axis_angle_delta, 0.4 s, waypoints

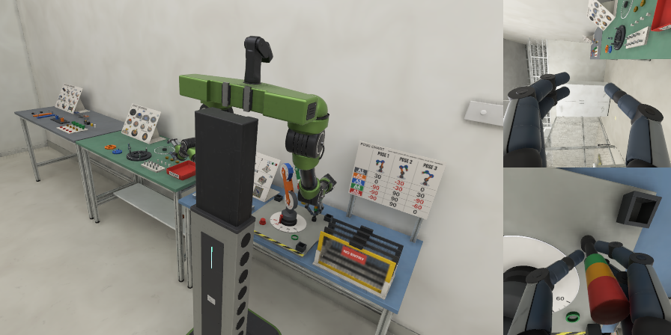R 611 -99 846, 8 -8 -99, 25 -96 10, 6, tips 0 -13 144, 12 19 146, -12 2 143. L 180 661 1175, 22 97 -7, -2 -7 -100, 49, tips 0 34 146, 12 -33 146, -12 -32 146. Base. Camera -916 -681 1842, 75 52 -41, 59 -80 6

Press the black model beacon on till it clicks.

right position: -0.2 0.2 3.9; rotation: -0.35 -0.94 -0.02 0.1; gripper: 5.6; thumb: 0.0 -1.9 0.2; index: 0.0 1.7 0.0; middle: 0.0 4.7 0.1
left position: 0.0 0.0 0.0; gripper: 4.9; thumb: 0.0 0.0 0.0; index: 0.0 0.0 0.0; middle: 0.0 0.0 0.0
base: 0.0 0.0 0.0
